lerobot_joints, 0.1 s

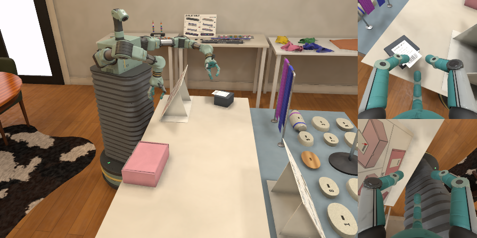R joints 116 25 -125 118 -90 74 37, 384 -116 150, -15 -4 -99, -92 -36 15, 66, tips 0 -41 147, 36 20 146, -35 20 146. L joints 76 65 -79 85 -76 54 -114, 608 325 188, 49 -61 -62, -40 -79 47, 40, tips 0 28 146, 24 -14 147, -25 -14 146. Torso joints 343. Base. Camera 1420 -1543 942, -45 75 -48, 86 50 -2
{"right_j1.pos": 115.8, "right_j2.pos": 24.6, "right_j3.pos": -124.7, "right_j4.pos": 118.2, "right_j5.pos": -89.9, "right_j6.pos": 74.0, "right_j7.pos": 36.9, "right_grip.pos": 46, "right_thumb_x.pos": 0.0, "right_thumb_y.pos": -41.3, "right_thumb_z.pos": 146.8, "right_index_x.pos": 35.8, "right_index_y.pos": 20.0, "right_index_z.pos": 146.3, "right_middle_x.pos": -35.0, "right_middle_y.pos": 20.3, "right_middle_z.pos": 146.1, "left_j1.pos": 76.1, "left_j2.pos": 65.0, "left_j3.pos": -78.9, "left_j4.pos": 85.4, "left_j5.pos": -75.6, "left_j6.pos": 54.0, "left_j7.pos": -113.9, "left_grip.pos": 28, "left_thumb_x.pos": 0.0, "left_thumb_y.pos": 28.1, "left_thumb_z.pos": 146.4, "left_index_x.pos": 24.1, "left_index_y.pos": -14.1, "left_index_z.pos": 146.7, "left_middle_x.pos": -24.5, "left_middle_y.pos": -13.9, "left_middle_z.pos": 146.4, "t1.pos": 343.1, "forward.pos": 0.0, "left.pos": 0.0, "turn_left.pos": 0.0}

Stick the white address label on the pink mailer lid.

{"right_j1.pos": 115.8, "right_j2.pos": 24.7, "right_j3.pos": -124.7, "right_j4.pos": 118.2, "right_j5.pos": -89.9, "right_j6.pos": 74.0, "right_j7.pos": 36.8, "right_grip.pos": 47, "right_thumb_x.pos": 0.0, "right_thumb_y.pos": -41.3, "right_thumb_z.pos": 146.8, "right_index_x.pos": 35.1, "right_index_y.pos": 19.7, "right_index_z.pos": 146.3, "right_middle_x.pos": -34.5, "right_middle_y.pos": 19.8, "right_middle_z.pos": 146.1, "left_j1.pos": 64.5, "left_j2.pos": 61.1, "left_j3.pos": -72.0, "left_j4.pos": 69.1, "left_j5.pos": -61.6, "left_j6.pos": 60.3, "left_j7.pos": -148.6, "left_grip.pos": 28, "left_thumb_x.pos": 0.0, "left_thumb_y.pos": 27.5, "left_thumb_z.pos": 146.5, "left_index_x.pos": 24.8, "left_index_y.pos": -13.8, "left_index_z.pos": 146.5, "left_middle_x.pos": -24.8, "left_middle_y.pos": -14.0, "left_middle_z.pos": 146.5, "t1.pos": 343.1, "forward.pos": 0.0, "left.pos": -0.1, "turn_left.pos": 0.0}
